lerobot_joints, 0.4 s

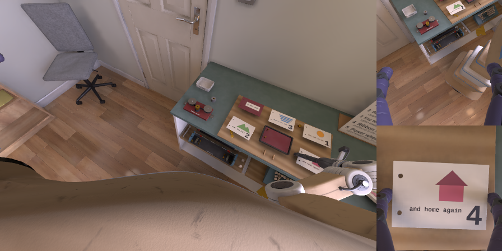R joints 14 -8 67 99 1 -79 46, 295 -549 37, 36 -17 -92, -42 -91 0, 126, tips 0 -72 146, 0 75 146. L joints 77 122 -12 140 -62 67 -164, 175 328 524, 40 -51 -76, -80 -60 -2, 126, tips 0 75 146, 0 -74 147. Torso joints 598. Base. Head 8 62. Camera 76 10 668, 46 7 -88, 15 -99 0
{"right_j1.pos": 14.1, "right_j2.pos": -8.5, "right_j3.pos": 66.7, "right_j4.pos": 98.9, "right_j5.pos": 0.9, "right_j6.pos": -79.3, "right_j7.pos": 45.6, "right_grip.pos": 100, "right_thumb_x.pos": 0.0, "right_thumb_y.pos": -72.0, "right_thumb_z.pos": 146.3, "right_index_x.pos": 0.0, "right_index_y.pos": 74.7, "right_index_z.pos": 145.5, "left_j1.pos": 77.0, "left_j2.pos": 122.1, "left_j3.pos": -11.9, "left_j4.pos": 140.3, "left_j5.pos": -61.9, "left_j6.pos": 67.2, "left_j7.pos": -164.1, "left_grip.pos": 100, "left_thumb_x.pos": 0.0, "left_thumb_y.pos": 74.6, "left_thumb_z.pos": 146.0, "left_index_x.pos": 0.0, "left_index_y.pos": -74.1, "left_index_z.pos": 146.5, "t1.pos": 598.2, "forward.pos": 0.0, "left.pos": 0.0, "turn_left.pos": 0.0, "pan.pos": 8.4, "tilt.pos": 62.2}

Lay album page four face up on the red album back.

{"right_j1.pos": 14.1, "right_j2.pos": -8.5, "right_j3.pos": 66.7, "right_j4.pos": 99.0, "right_j5.pos": 0.9, "right_j6.pos": -79.4, "right_j7.pos": 45.5, "right_grip.pos": 88, "right_thumb_x.pos": 0.0, "right_thumb_y.pos": -59.5, "right_thumb_z.pos": 150.2, "right_index_x.pos": 0.0, "right_index_y.pos": 54.5, "right_index_z.pos": 152.3, "left_j1.pos": 77.0, "left_j2.pos": 122.1, "left_j3.pos": -11.8, "left_j4.pos": 140.3, "left_j5.pos": -61.8, "left_j6.pos": 67.2, "left_j7.pos": -164.1, "left_grip.pos": 100, "left_thumb_x.pos": 0.0, "left_thumb_y.pos": 74.6, "left_thumb_z.pos": 146.0, "left_index_x.pos": 0.0, "left_index_y.pos": -74.1, "left_index_z.pos": 146.5, "t1.pos": 598.2, "forward.pos": -0.1, "left.pos": 0.3, "turn_left.pos": 0.0, "pan.pos": 8.5, "tilt.pos": 62.2}
